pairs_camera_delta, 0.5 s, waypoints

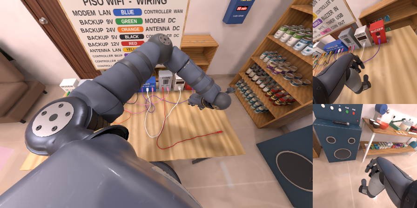R 578 288 359, 18 31 93, 84 44 -32, 12, tips 17 28 106, 18 66 108, 7 43 74, -10 40 66, -22 39 60. L 244 6 641, 13 51 85, 51 70 -50, 11, tips 17 -29 106, 17 -65 107, 7 -44 74, -10 -40 66, -21 -39 60. Base. Head 39 54. Camera 617, 0 -58 -81

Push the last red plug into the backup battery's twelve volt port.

R: position x=+0 y=+0 z=+0 grip=+1 thumb thumb_x=-1 thumb_y=+0 thumb_z=+0 index index_x=+0 index_y=+1 index_z=-1 middle middle_x=+0 middle_y=+0 middle_z=+0 ring ring_x=+0 ring_y=+0 ring_z=+0 little little_x=+0 little_y=+0 little_z=+0 | L: position x=+67 y=+79 z=-45 rotation rx=+0.1 ry=+7.3 rz=+9.1 grip=+1 thumb thumb_x=+0 thumb_y=+0 thumb_z=+0 index index_x=+0 index_y=+1 index_z=+0 middle middle_x=+0 middle_y=+0 middle_z=+0 ring ring_x=+0 ring_y=+0 ring_z=+0 little little_x=+0 little_y=+0 little_z=+0 | base forward=+0 left=+0 turn_left=+0.0
